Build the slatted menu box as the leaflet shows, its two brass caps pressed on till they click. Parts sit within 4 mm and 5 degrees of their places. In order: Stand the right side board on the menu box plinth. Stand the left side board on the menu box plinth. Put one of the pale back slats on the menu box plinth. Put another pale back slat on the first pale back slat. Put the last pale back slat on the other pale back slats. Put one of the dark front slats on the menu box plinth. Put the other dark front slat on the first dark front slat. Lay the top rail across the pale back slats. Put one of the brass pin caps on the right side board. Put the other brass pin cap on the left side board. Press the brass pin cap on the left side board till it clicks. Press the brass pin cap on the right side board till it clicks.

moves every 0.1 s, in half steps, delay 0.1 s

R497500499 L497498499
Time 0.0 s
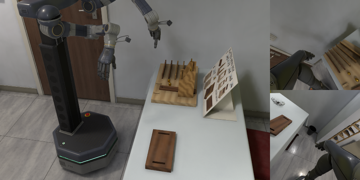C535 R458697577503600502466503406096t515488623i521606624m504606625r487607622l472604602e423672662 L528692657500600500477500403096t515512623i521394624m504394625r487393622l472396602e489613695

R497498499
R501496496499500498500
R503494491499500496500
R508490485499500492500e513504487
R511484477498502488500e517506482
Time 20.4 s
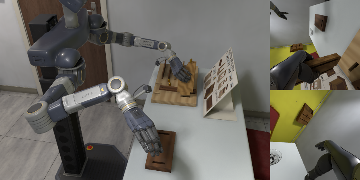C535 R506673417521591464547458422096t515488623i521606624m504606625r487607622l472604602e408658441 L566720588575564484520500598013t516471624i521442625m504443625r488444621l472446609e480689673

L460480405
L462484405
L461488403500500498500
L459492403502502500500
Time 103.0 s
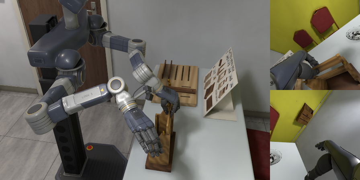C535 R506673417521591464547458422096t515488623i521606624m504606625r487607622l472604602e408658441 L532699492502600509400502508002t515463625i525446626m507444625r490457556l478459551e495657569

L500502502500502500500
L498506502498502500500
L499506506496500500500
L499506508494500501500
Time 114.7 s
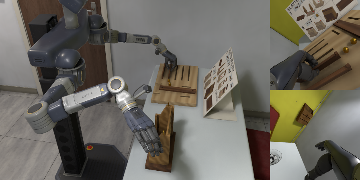C535 R506673418521591464547458422096t515488623i521606624m504606625r487607622l472604602e408658441 L554753676500600500402500521003t515464624i523445625m506446626r490460562l479460556e452691685

L498496500r500500497l500500498
L498488500e501486506
L498474500r500499497l500499498
L498454498
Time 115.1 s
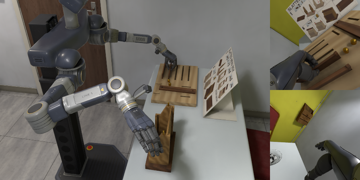C535 R506673418521591464547458422096t515488623i521606624m504606625r487607622l472604602e408658441 L554751676500600500402500521003t515464624i523446625m506446626r490460559l479460554e452689686

L495438490
L487430469t501483494r499499498l500499498
L479428444e485464515
L473434424e487460515
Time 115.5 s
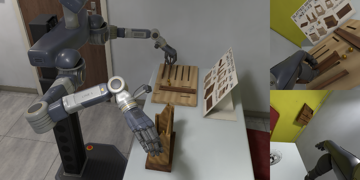C535 R506673418521591464547458422096t515488623i521606624m504606625r487607622l472604602e408658441 L552737670500600500402500521003t515464624i523445625m506446625r490458556l478459551e450683689

L468444412r500498499
L468450406500500500500
L470454404
L472458404500500500500e520480502
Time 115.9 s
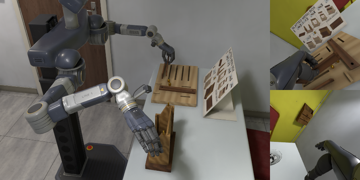C535 R506673418521591464547458422096t515488623i521606624m504606625r487607622l472604602e408658441 L545725650501600500402501520003t515464624i523445625m506446625r490457556l478458551e449677690

L471462402e534478499
L471464400e542482496
L471464400500500502500e555484491
L471464400e565484486
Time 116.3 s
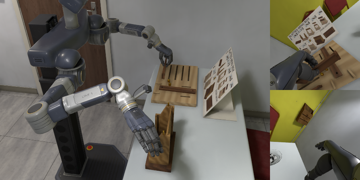C535 R506673417521591464547458422096t515488623i521606624m504606625r487607622l472604602e408658441 L539717628500600501402500520003t515464624i523445625m506446625r490457556l478458551e458673689

L473466400500500500500e576480477
L475468400e586478468
L475470398500500500500e595480456
L475470398e598478445
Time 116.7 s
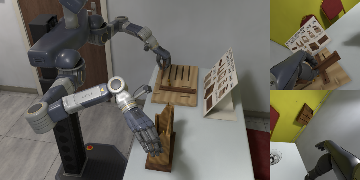C535 R506673417521591464547458422096t515488623i521606624m504606625r487607622l472604602e408658441 L533710606500600502402500520003t515464624i523445625m506446625r490457556l478458551e476669683

L475470398e598476431
L477472398502500500500e599474419
L477472398t500484494m500510494e593470412
L479474397e582470405
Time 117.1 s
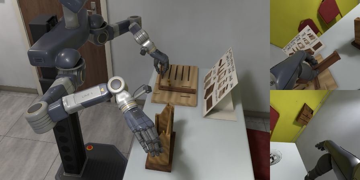C535 R506673417521591464547458422096t515488623i521606624m504606625r487607622l472604602e408658441 L528704583501600503402500520003t515464624i523445625m506446625r490457556l478458551e497663666

L479474397
L479476397
Re502500498 L479478395e548478385
L481480395e536474384
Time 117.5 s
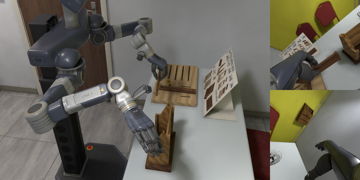C535 R506673417521591464547458422096t515488623i521606624m504606625r487607622l472604602e408658441 L524699560500600503402500520003t515464624i523446625m507446625r490457556l478458551e510658641

L483480397
L483482397
L483484395500502498500e506488387
L485490395e496486390
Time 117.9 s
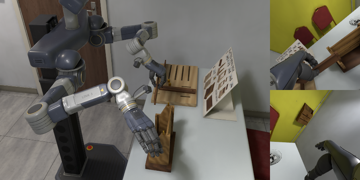C535 R506673417521591464547458422096t515488623i521606624m504606625r487607622l472604602e408658441 L520695536501600503402500520003t515464624i523446625m507446625r490457556l478458551e514654616

L487494395500500500500i499507497e486486391
L487502395500500500500e479496393
L487508397e473502400
L489526403e468510406
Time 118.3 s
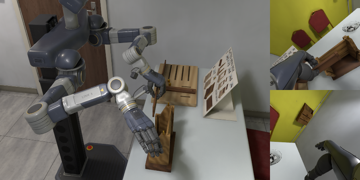C535 R506673417521591464547458422096t515488623i521606624m504606625r487607622l472604602e408658441 L518696513500600504402499520003t515464624i524446625m507446625r490457556l478458551e509652593

L492540410500500498500
L494556434
L497560460
L499550484
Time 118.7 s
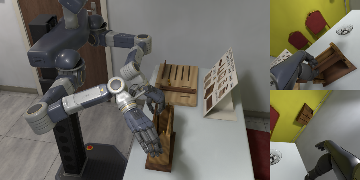C535 R506673417521591464547458422096t515488623i521606624m504606625r487607622l472604602e408658441 L516707497501600505402500520003t515464624i524446625m507446625r490457556l478458551e503658578

L500532496
L500516502
hold
hold
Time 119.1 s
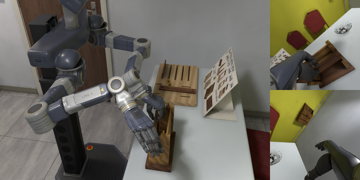C535 R506673417521591464547458422096t515488623i521606624m504606625r487607622l472604602e408658441 L516712496501600505402500520003t515464624i524446625m507446625r490457556l478458551e502661578

Li499506498m499511495
hold
hold
L498498504
hold
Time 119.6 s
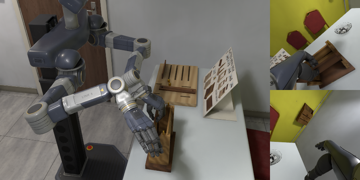C535 R506673417521591464547458422096t515488623i521606624m504606625r487607622l472604602e408658441 L516712496501600504402500520003t515464624i524446625m508446625r490457556l478458551e502661578

L498498504
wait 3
L498500502m497512493
L498502502502502498500
L498502502504502496500
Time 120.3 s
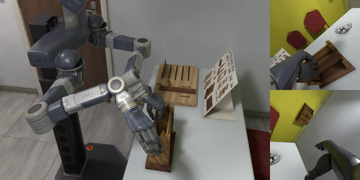C535 R506673417521591464547458422096t515488623i521606624m504606625r487607622l472604602e408658441 L516712496501600505402500520003t515464624i524446625m507447625r490457556l478458551e502661578

L498502502m499511494
L498504504
L500508504500500498500
L500510502
